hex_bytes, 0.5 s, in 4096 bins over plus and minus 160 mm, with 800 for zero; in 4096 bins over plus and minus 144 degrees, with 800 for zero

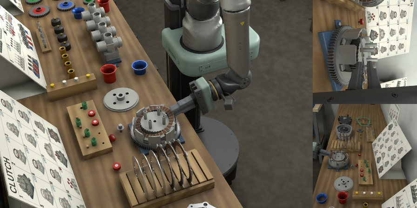R 12 943 979, -90 26 -35, -24 -97 -10, 8. Base. Camera 1024, -3 68 73, 100 5 0

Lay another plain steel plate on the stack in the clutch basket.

82CA02676923848839EAD800800800
